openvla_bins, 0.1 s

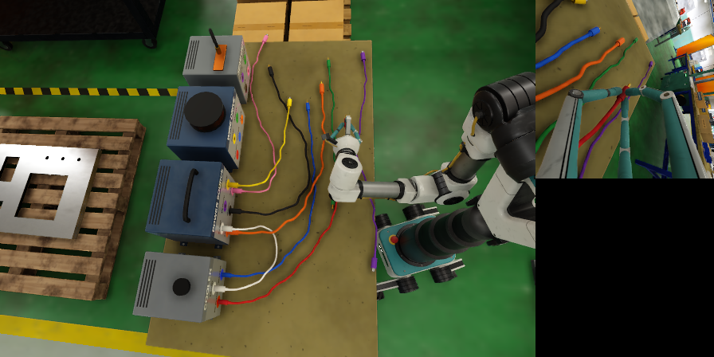R 286 -201 1111, 20 -63 75, 84 -29 -46, 10, tips 0 -13 198, 6 4 197, -11 7 199. Base. Camera 1089, -12 -32 -94

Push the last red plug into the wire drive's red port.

128 128 128 128 128 128 0 128 128 128 129 128 128 128 128 128 128 128 128
